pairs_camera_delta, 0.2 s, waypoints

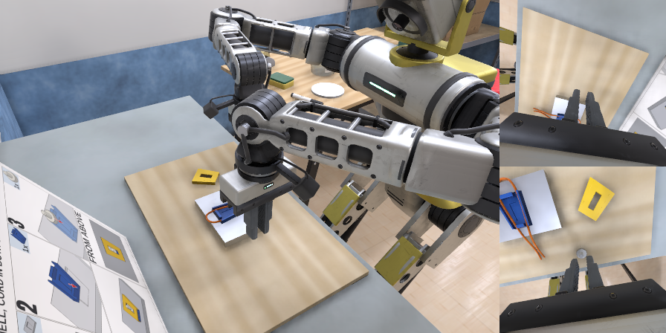R 1 -24 847, 1 81 59, -51 -51 69, 16. L 13 102 615, 0 80 59, -82 34 -47, 13. Base. Camera 555, -1 -80 -60

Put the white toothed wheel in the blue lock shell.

R: position x=+0 y=+0 z=+1 rotation rx=+0.3 ry=+0.0 rz=+0.0 | L: position x=+31 y=+12 z=-31 rotation rx=+0.1 ry=+0.3 rz=-0.4 | base forward=+0 left=+0 turn_left=+0.0
